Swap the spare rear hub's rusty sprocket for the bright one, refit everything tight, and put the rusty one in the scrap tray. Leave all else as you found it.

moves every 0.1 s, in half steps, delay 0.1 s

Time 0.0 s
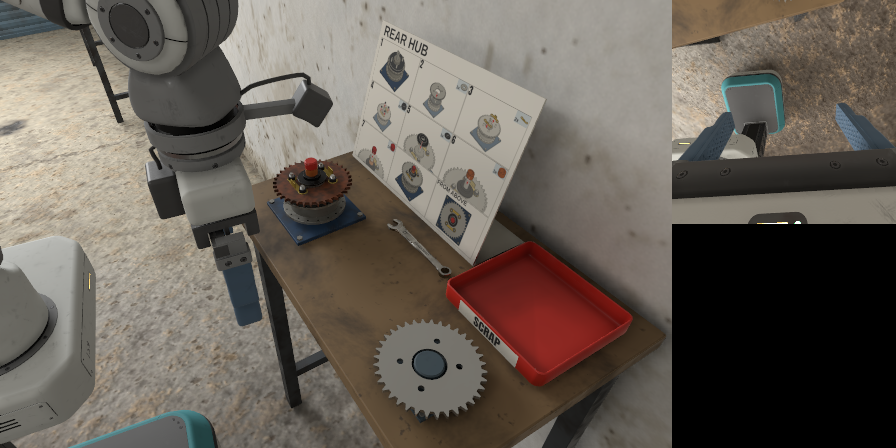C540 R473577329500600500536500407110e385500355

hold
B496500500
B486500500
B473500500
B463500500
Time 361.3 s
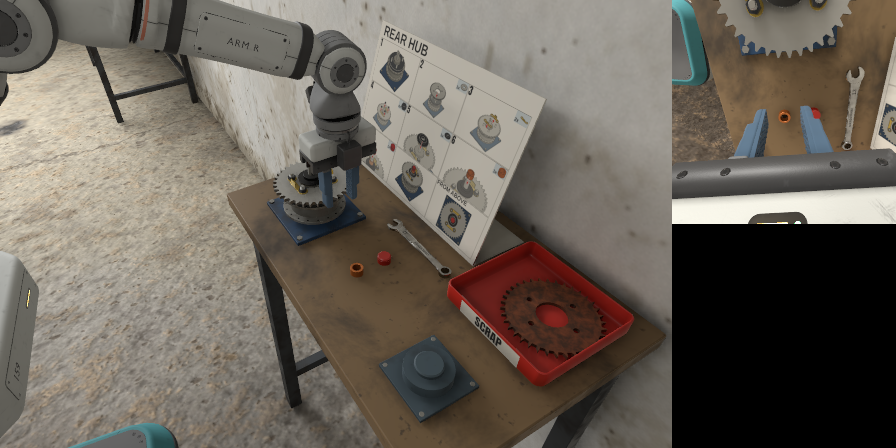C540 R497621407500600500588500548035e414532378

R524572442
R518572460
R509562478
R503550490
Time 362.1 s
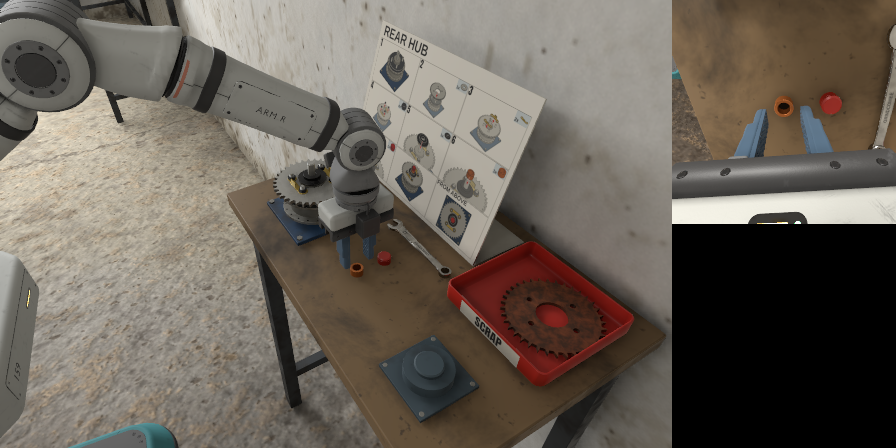C540 R503641396500600500588500548035e423541374

R500510500
R500522500
R499530498
R500526500
R500520500
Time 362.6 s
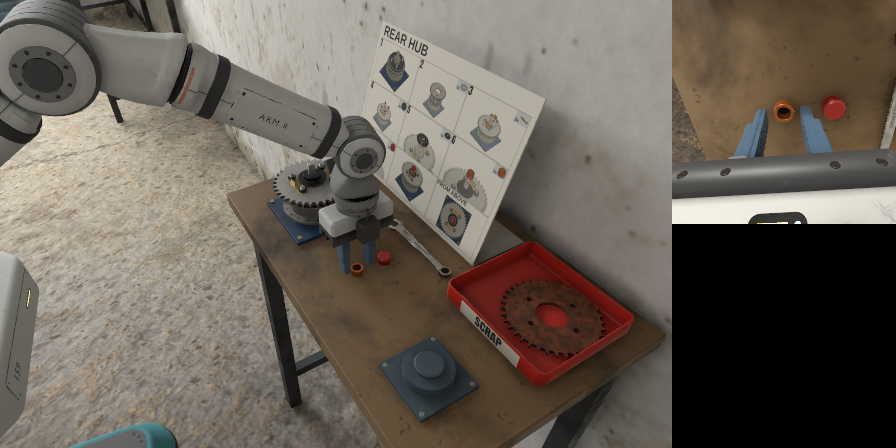C540 R503646396500600500588500548035e424543374

R500514500
R499508498
hold
R500500500
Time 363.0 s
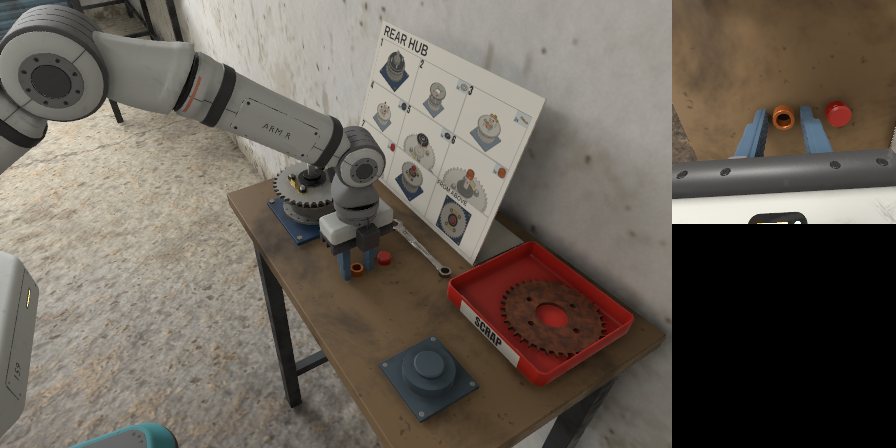C540 R503648396500600500588500548035e425544374

R500500500500500500465
hold
hold
hold
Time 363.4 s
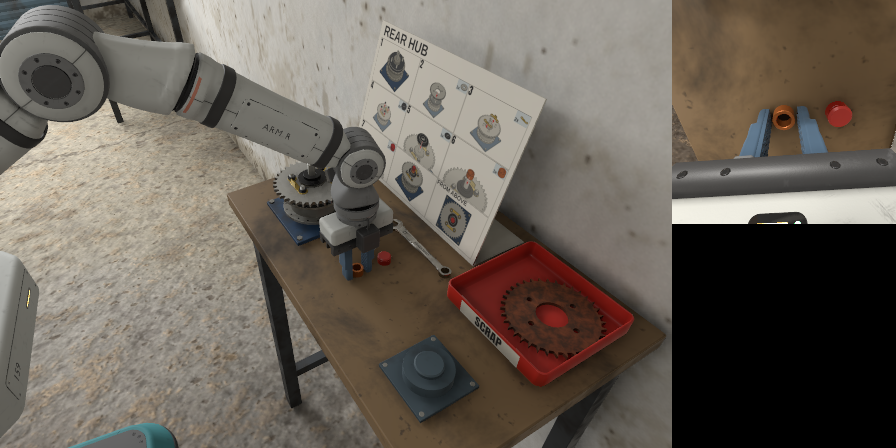C540 R503649396500600500588500548023e425544374

hold
hold
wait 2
R500480500
R500456503
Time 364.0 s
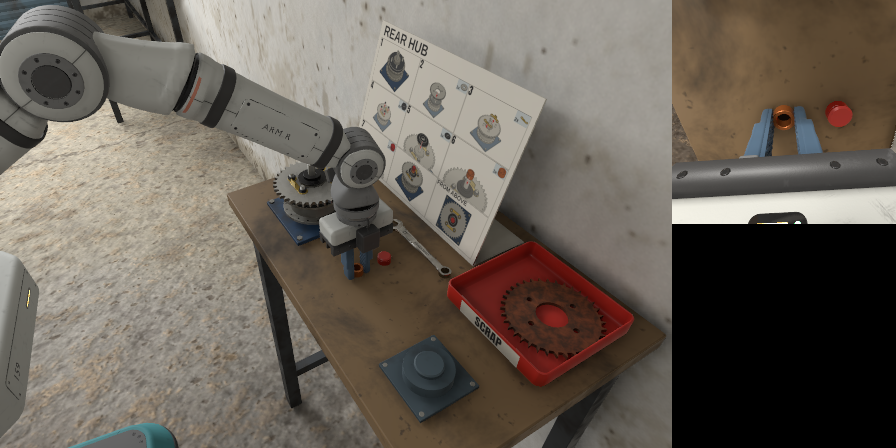C540 R503647396500600500588500548021e425543374

R496428508
R493414515
R487406530
R479408545
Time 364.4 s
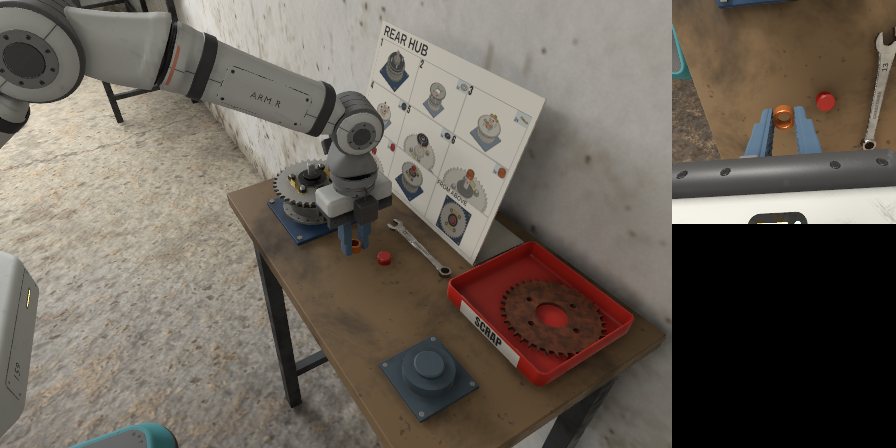C540 R501631399500600500588500548021e419536374

R470418564500500500500
R464432576
R461448586
R459462592
